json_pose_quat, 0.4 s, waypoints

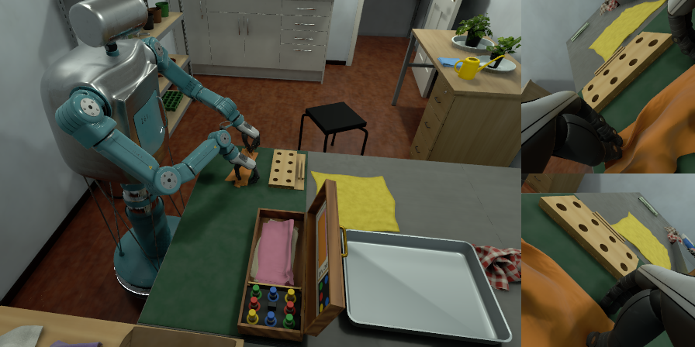R 475 38 18, -5 0 -100, 100 0 -5, 39, tips 15 20 124, 21 73 125, 4 73 125. L 467 225 32, 0 0 -100, -100 0 0, 0, tips 14 -39 125, 22 -49 125, 3 -51 126. Base. Camera 665 -957 927, -10 75 -66, 99 13 0
{"right": {"position": [0.475, 0.038, 0.018], "rotation": [0.019, -0.707, -0.707, 0.015], "gripper": 0.039, "thumb": [0.015, 0.020, 0.124], "index": [0.021, 0.073, 0.125], "middle": [0.004, 0.073, 0.125]}, "left": {"position": [0.467, 0.225, 0.032], "rotation": [0.001, 0.706, -0.709, 0.002], "gripper": 0.000, "thumb": [0.014, -0.039, 0.125], "index": [0.022, -0.049, 0.125], "middle": [0.003, -0.051, 0.126]}, "base": [0.000, 0.000, 0.000]}

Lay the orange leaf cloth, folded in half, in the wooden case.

{"right": {"position": [0.473, 0.038, 0.018], "rotation": [0.016, -0.707, -0.707, 0.012], "gripper": 0.025, "thumb": [0.016, 0.026, 0.124], "index": [0.021, 0.065, 0.125], "middle": [0.004, 0.065, 0.125]}, "left": {"position": [0.467, 0.225, 0.033], "thumb": [0.017, -0.059, 0.118], "index": [0.020, -0.039, 0.121], "middle": [0.005, -0.045, 0.122]}}
